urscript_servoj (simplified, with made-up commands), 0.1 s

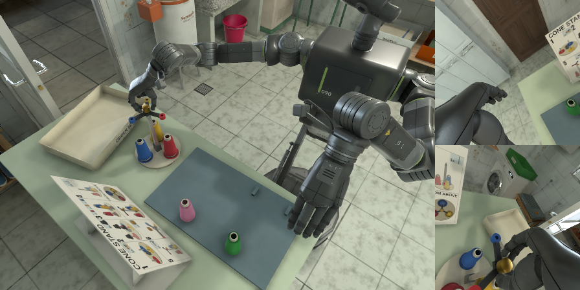R joints 63 66 -32 90 42 -103 53, 482 -545 247, -1 0 -100, 62 -79 0, 28, tips 14 24 125, 24 68 126, 6 67 125, -10 41 59, -22 41 53. L joints 95 8 -46 65 43 -105 37, 603 71 380, 0 0 -100, -100 0 0, 96, tips 15 12 123, 21 -106 124, 4 -106 125, -13 -107 122, -28 -104 102. Torso joints 338. Camera 938 78 941, -51 -36 -78, -56 83 -1
right: servoj([1.1007, 1.1472, -0.5513, 1.5747, 0.7364, -1.8002, 0.9203])
right: rq_move(181)
right: set_thumb([0.014, 0.024, 0.125])
right: set_index([0.024, 0.068, 0.126])
right: set_middle([0.006, 0.067, 0.125])
right: set_ring([-0.010, 0.041, 0.059])
right: set_little([-0.022, 0.041, 0.053])
left: servoj([1.6652, 0.1414, -0.8014, 1.1262, 0.7493, -1.8296, 0.6454])
left: rq_move(0)
left: set_thumb([0.015, 0.012, 0.123])
left: set_index([0.021, -0.106, 0.124])
left: set_middle([0.004, -0.106, 0.125])
left: set_ring([-0.013, -0.107, 0.122])
left: set_little([-0.028, -0.104, 0.102])
set_torso([0.338])

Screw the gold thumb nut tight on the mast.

right: servoj([1.0076, 1.2497, -0.4590, 1.5451, 1.0375, -1.5443, 0.4586])
right: rq_move(178)
right: set_thumb([0.015, 0.025, 0.125])
right: set_index([0.023, 0.069, 0.126])
right: set_middle([0.006, 0.068, 0.125])
right: set_ring([-0.010, 0.040, 0.063])
right: set_little([-0.021, 0.039, 0.058])
left: servoj([1.6651, 0.1412, -0.8015, 1.1233, 0.7491, -1.8277, 0.6439])
